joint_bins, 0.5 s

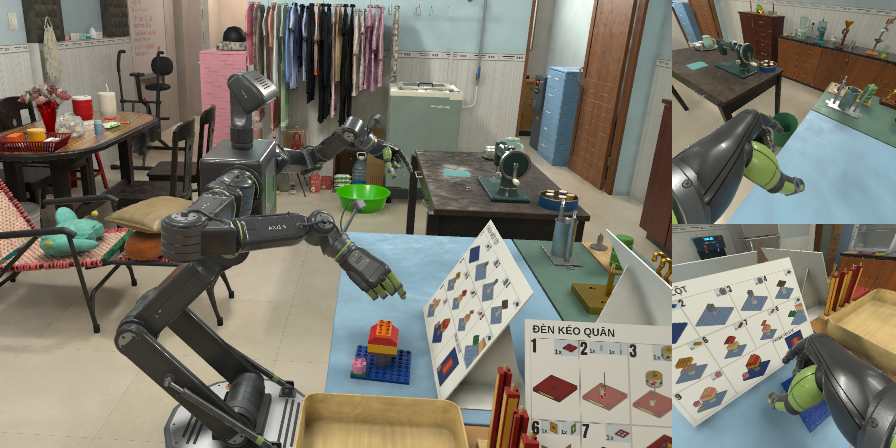R joints 80 99 -83 130 45 -54 116, 444 -410 155, 53 37 -76, 58 -82 1, 33, tips 15 14 124, 15 80 126, 6 43 74, -10 40 66, -21 39 60. L joints 50 64 -23 126 49 -92 102, 499 313 247, 49 -41 -77, -64 -77 0, 54, tips 15 0 124, 15 -94 125, 6 -43 74, -10 -40 66, -22 -40 59. Torso joints 344. Base. Camera 360 -1637 739, -4 94 -33, 100 5 3

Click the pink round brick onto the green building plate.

152 128 181 139 205 90 78 87 128 128 128 128 128 128 128 128 128 128 128 128 128 128 128 128 128 128 128 128 128 128 144 128 128 128 128 128 128 128 128 128 128 128 128 128 128 128 128 128 128 128
